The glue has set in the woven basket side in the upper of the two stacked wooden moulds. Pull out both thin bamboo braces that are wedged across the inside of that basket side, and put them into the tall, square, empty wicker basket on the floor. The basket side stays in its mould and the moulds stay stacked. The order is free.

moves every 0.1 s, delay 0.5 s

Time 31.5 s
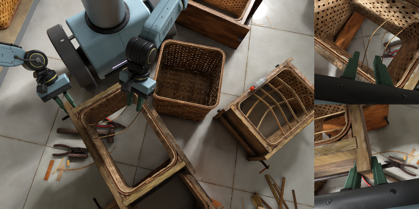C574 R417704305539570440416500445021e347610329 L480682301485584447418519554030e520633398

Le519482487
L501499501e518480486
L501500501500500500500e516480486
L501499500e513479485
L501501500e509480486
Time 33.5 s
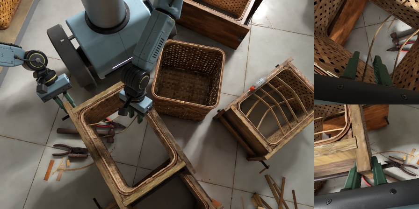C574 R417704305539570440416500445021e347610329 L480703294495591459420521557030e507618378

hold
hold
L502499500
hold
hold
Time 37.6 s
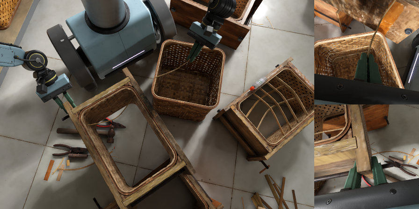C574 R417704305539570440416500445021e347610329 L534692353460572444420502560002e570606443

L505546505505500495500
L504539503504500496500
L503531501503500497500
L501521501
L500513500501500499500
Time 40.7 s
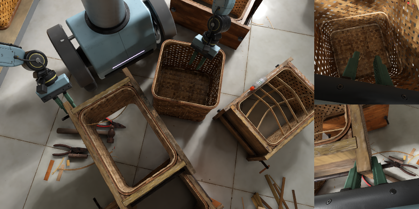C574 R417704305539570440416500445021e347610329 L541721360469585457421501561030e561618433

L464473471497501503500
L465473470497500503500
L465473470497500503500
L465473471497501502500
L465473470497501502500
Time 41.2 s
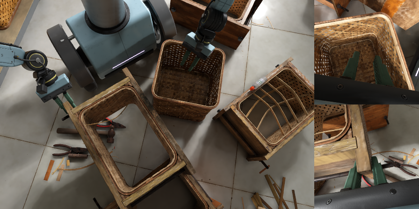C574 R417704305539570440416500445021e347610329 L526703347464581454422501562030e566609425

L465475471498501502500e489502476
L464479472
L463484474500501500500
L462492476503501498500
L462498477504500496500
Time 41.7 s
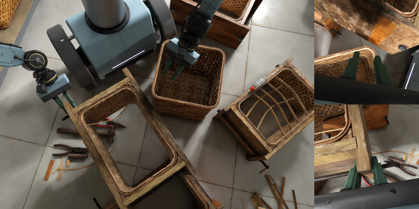C574 R417704305539570440416500445021e347610329 L507688331460577450423501563030e562612417

L465501480505500495500
L470502485505500496500
L479501489503500497500
L486501493502500498500
hold
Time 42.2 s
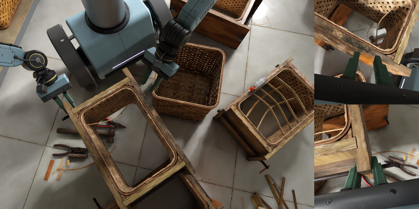C574 R417704305539570440416500445021e347610329 L487682317461579453423500564030e551614400

L498500500
hold
hold
L499504500501500499500e497497495
L497509499503500497500
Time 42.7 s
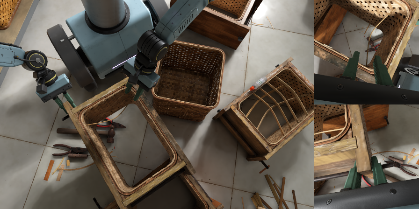C574 R417704305539570440416500445021e347610329 L476683311465584458423500564030e541615391

L495516497505500496500
L494522496506499495500
L492526496506499494500
L491526495505500495500
L492524495503500497500
L494520494
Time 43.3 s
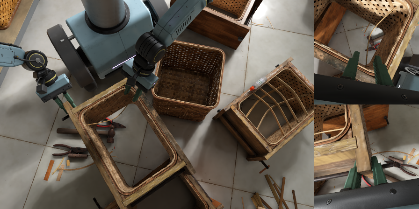C574 R417704305539570440416500445021e347610329 L475686311467586461423500564030e537615387

L496517495500500499500
L496513496
L497510497
L498506498
L500502499
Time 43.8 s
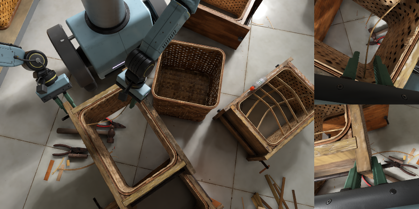C574 R417704305539570440416500445021e347610329 L471699308474591469423500564030e522619382

hold
hold
L500500500500500500470
hold
hold
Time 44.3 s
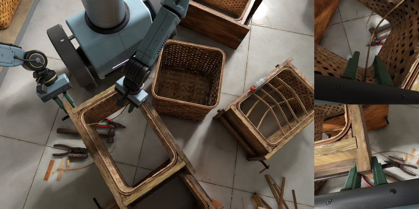C574 R417704305539570440416500445021e347610329 L470705306475592469423500564030e516620381

hold
hold
L501499500500501500500
hold
hold
L502498499499503500500
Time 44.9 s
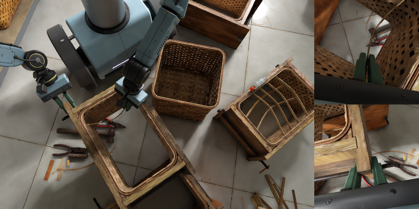C574 R417704305539570440416500445021e347610329 L469705306475592469422500563004e515620381

L502498497499504501500
L504496493498506501500
L505494490498508502500
L505490488497510502500
L504485488497510502500
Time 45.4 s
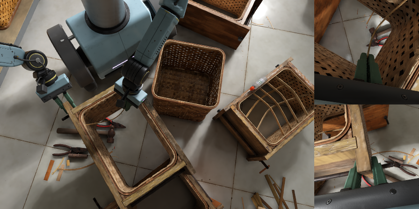C574 R417704305539570440416500445021e347610329 L469705306475592469422500562003e515620381

L504479489496509503500
L504474492496506504500
L507471498495502505500
L514466505494499506500
L521468513493496508500
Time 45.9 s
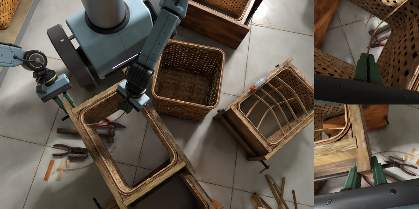C574 R417704305539570441416500445021e347610329 L471703302470591469428500570003e514619380

L527475519493495508500
L531485526494495507500
L534492531495496505500
L536500534497497504500
L538504536498498503500
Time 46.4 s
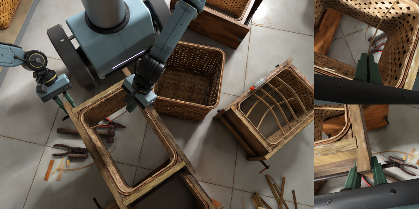C574 R417704305539570440416500445021e347610329 L477687302461583461430501571002e533616385

L538506538498498502500
L538505537498498501500
L538505537499498501500e524489537
L538505537499498502500e522485535
L537506537498498502500e519485535
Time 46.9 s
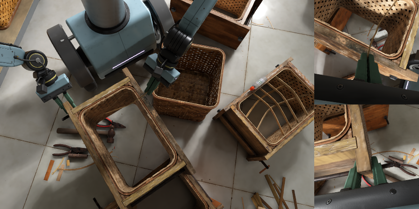C574 R417704305539570440416500445021e347610329 L496684319457576451425500566002e554616407

L537506536498498502500
L537506536499498502500
L537508535499498501500
L532515531500498500500
L527523526501499499500
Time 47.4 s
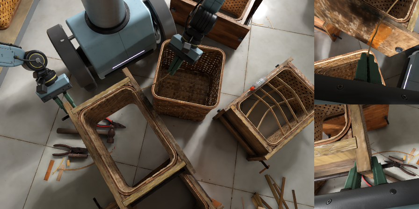C574 R417704305539570440416500445021e347610329 L516687339457573447423500563002e566610428

L521534520503500497500
L516543514505500496500
L511548509506500495500
L510550507506500495500
L507548506505500495500
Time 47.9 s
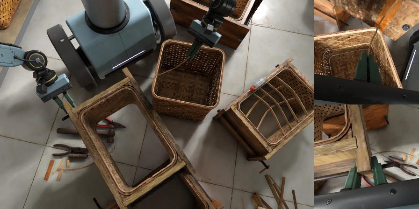C574 R417704305539570440416500445021e347610329 L534694356459573445420500560002e569608444

L505545505505500496500
L504538503504500496500
L502530502503500497500
L501521501
L500513500501500499500
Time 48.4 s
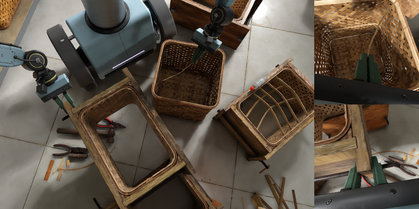C574 R417704305539570440416500445021e347610329 L541720361464581453420500560002e560621439

L501506500
hold
hold
hold
L500500500500500500527
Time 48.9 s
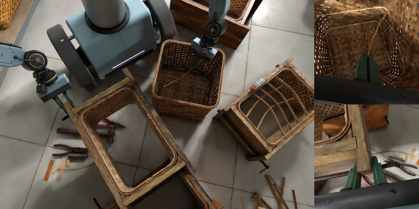C574 R417704305539570440416500445021e347610329 L542734362468585458420500560002e550630432

hold
hold
hold
hold
hold
hold
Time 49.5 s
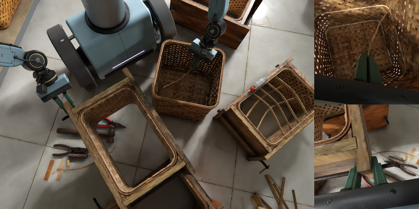C574 R417704305539570440416500445021e347610329 L542735362468585458420500560016e550630432

hold
hold
hold
hold
hold
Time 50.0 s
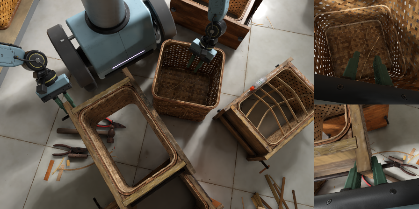C574 R417704305539570440416500445021e347610329 L542735362468585458420500560029e550630432

hold
hold
hold
hold
hold
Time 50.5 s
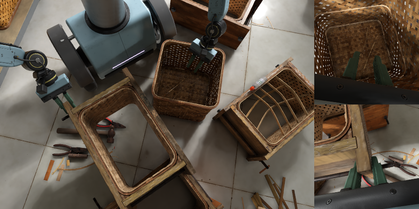C574 R417704305539570440416500445021e347610329 L542735362468585458420500560029e550630432

hold
hold
hold
L500494500500500500516
L500487500500500500526
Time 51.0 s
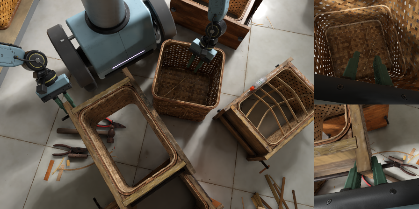C574 R417704305539570440416500445021e347610329 L542735362468585458420500560029e550630432

L501477500
L500468499
L498460498499499500500
L496455497498497501500e529463506
L494453496497496502500e525463506
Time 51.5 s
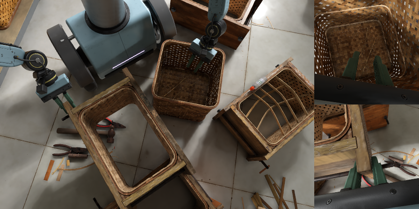C574 R417704305539570440416500445021e347610329 L542733362468585458420500560045e552628433

L492452494497495503500
L490452493496495504500
L489453492496495504500
L490458492496495503500
L492464493496495502500
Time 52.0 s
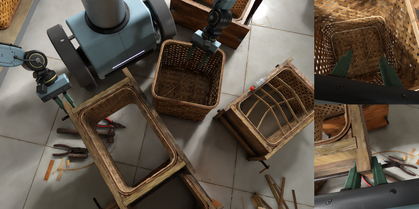C574 R417704305539570440416500445021e347610329 L541713361469584455419501558055e567611437

L495475496497497502500
L497484497498498502500
L498492498
hold
hold
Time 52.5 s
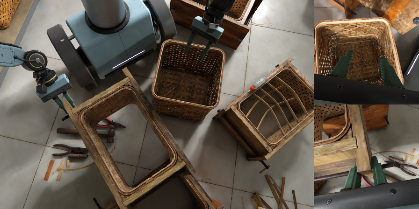C574 R417704305539570440416500445021e347610329 L536689357469578446414501551055e572601446

hold
hold
hold
L498499499
L491497496498500503500
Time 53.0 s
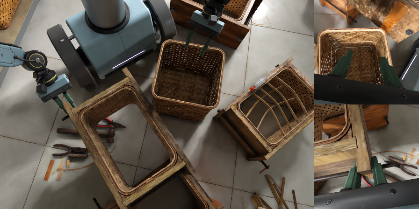C574 R417704305539570440416500445021e347610329 L534683356469576444412500548055e572600447

L482495491496500507500
L474492486495500510500
L466488482493500513500
L459483478492499516500
L456480475491497518500e495510479
L454476472490495520500
L455472469489493521500e491513475
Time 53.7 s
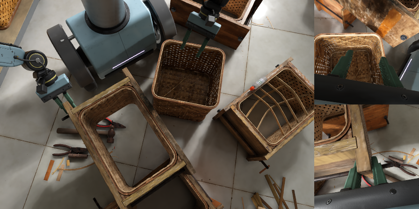C574 R417704305539570440416500445021e347610329 L527681352462571440413495549055e572602445

L457471468490491522500e489514472
L462472467492488521500e486514470
L466475469494485520500e483515471
L472481470496482518500e481515470
L476489474500480516500e478515469
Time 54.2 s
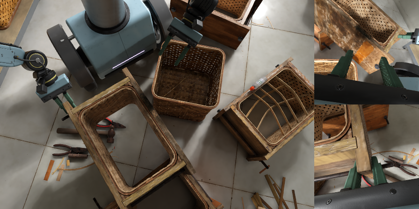C574 R417704305539570440416500445021e347610329 L504669338446542427416473546055e568609434

L480497477504479513500e476514469
L482506483508478510500e474512470
L483516491512479506500e472511470
L484522499515480502500e472509472
L484527507518482498500e471508473
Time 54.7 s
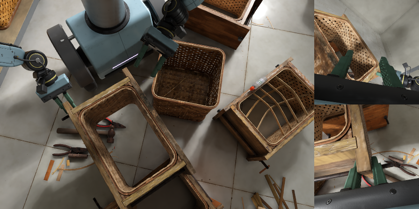C574 R417704305539570440416500445021e347610329 L487657321460517410419447526055e559616417

L483528515520485494500e470506474
L482527522522488492500e470504477
L483525528522490490500e470502479
L485521532521493488500e472501481
L487516534521496487500e474501483
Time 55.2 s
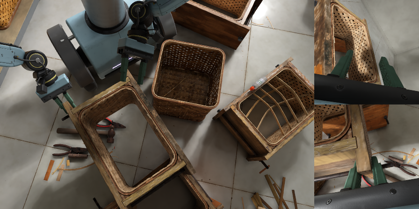C574 R417704305539570440416500445021e347610329 L477666317493536407423439482055e544622401

L489512533519497488500e476500486
L491508531517499489500e478499488
L493504527515500489500e481499490
L495502523512500491500e484499492
L496501518509500493500
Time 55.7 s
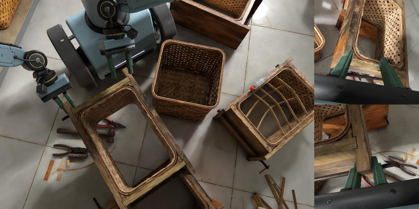C574 R417704305539570440416500445021e347610329 L468679332518568429420468450055e529624390

L498500512506501495500
L499499506
L500499502501500499500
hold
hold
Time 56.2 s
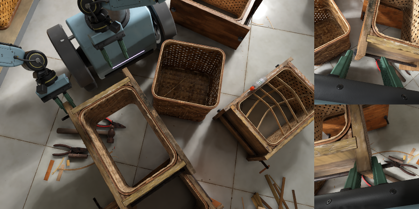C574 R417704305539570440416500445021e347610329 L465682346532579448417497444055e519623385

L501504499500500501500
L502509497
L505516495501500501500
L507522492502500502500
L509526490502500502500
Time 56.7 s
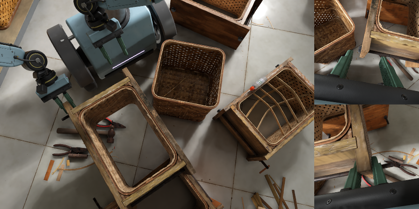C574 R417704305539570440416500445021e347610329 L464682347534580450417501445055e518623385

L509527490502500502500
L508525490
L507522490
L505517491
L504513493
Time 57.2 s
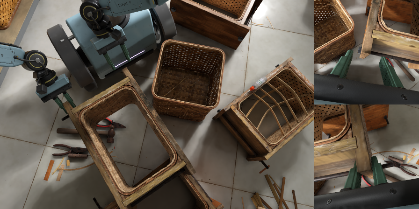C574 R417704305539570440416500445021e347610329 L467691343532582452417500445055e519625387

L503509495
L503506497500500500460
L501503499500500501460
L500501500500500501460
L501500500500500500460
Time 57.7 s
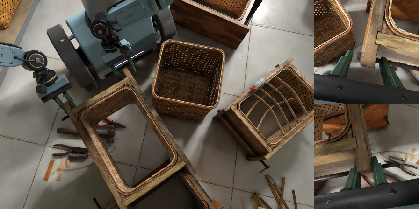C574 R417704305539570440416500445021e347610329 L471703338531583453417500445055e518627388

L501500500
hold
hold
Le499504504
L500500500e499513514
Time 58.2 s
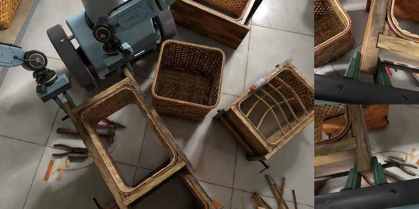C574 R417704305539570440416500445021e347610329 L471704337530583453417499445021e517627389

Le498519523
L499500500e495521527
Le493520528
Le490519528
L499500499e487517528
L499500499499500500500e485516527
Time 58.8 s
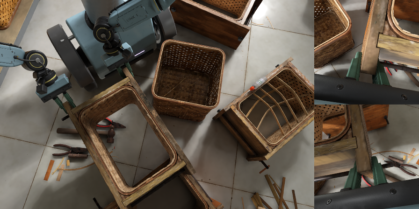C574 R417704305539570440416500445021e347610329 L471704337530583453417499445021e517631394

R500494501 L499500498e488511519
R501495499 L500499497e494504507
R503496495 L503499492500501500500e500499498
R507497491501502501500 L507500487
R511498487 L512501480499503500500
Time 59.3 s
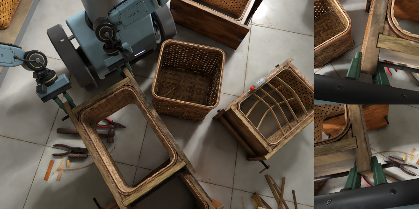C574 R417704305539570440416500445021e347610329 L472704337531583453417500445021e512641409

R513498485500503500500 L515502477499503500500
R515498482500503501500 L518502472500504500500
R518498480500504501500 L522502469500505501500
R520499480500505501500 L525503467500505501500
R521499481500505500500 L526503467500506501500
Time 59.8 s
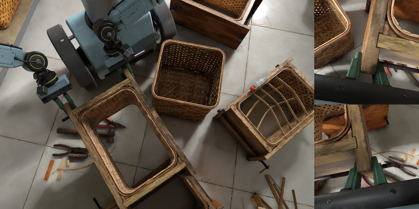C574 R419705302538570440416500446021e349611328 L474705334530583453416500446021e511642410

R522498482500505501500 L527503467499506501500
R523497483500505501500 L528502468497506500500
R524497485500505501500 L529503469495506499500
R525497486500506501500 L530503469493506499500
R526497487500506501500e527510493 L531503469492507499500
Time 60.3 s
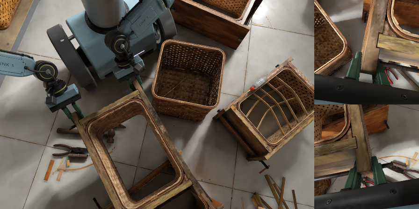C574 R427706293534570438412500452021e356615325 L484705321528583451413500451021e516637403

R526497488499506500500e528510494 L532503469492507499500
R527498488499506500500 L532504470492507499500
R528498489499506500500 L532503471492506500500
R529498489499506500500 L533503473492506500500
R530498490498506500500 L533504474492506500500
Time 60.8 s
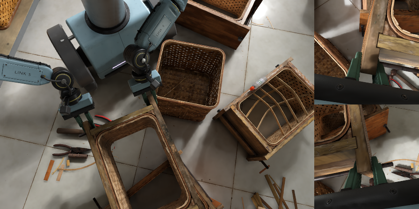C574 R439705286527571435407500462021e367620323 L499704307523581446408501462021e522632397

R529499490497505500500 L532503476493505500500
R527500491497504499500 L529503479494504500500
R524499492498504500500 L526502481494504500500
R520498493498503500500 L521502485495503501500
R515498494498502500500 L515503489496502501500
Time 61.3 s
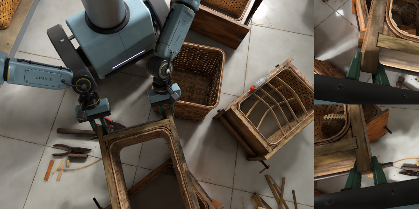C574 R453704281515572433403500478021e381625321 L516703292515575435403500477021e525625390

R510498495 L510503493497501501500e473497488
R507498497498500500500 L509500495496500501500e476499492
R505498498 L507499497496499501500
hold
hold
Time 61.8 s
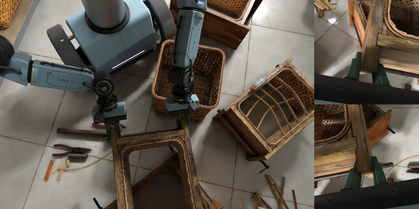C574 R463704279510572431401500486021e393628322 L527703284510572431401501486021e518620382

L500500500500500500500
hold
hold
hold
hold
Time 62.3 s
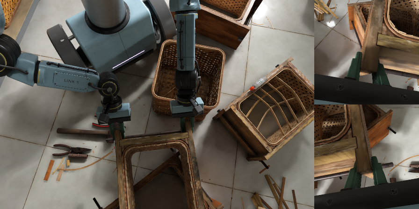C574 R464704278509572431401500487021e395629323 L528703283509571430401500488021e512619380

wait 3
L500500500500500500525
L501500500499499500500
L503499499497499501500
L502498498497499501500
Le503501501
hold
L500498499e509501503
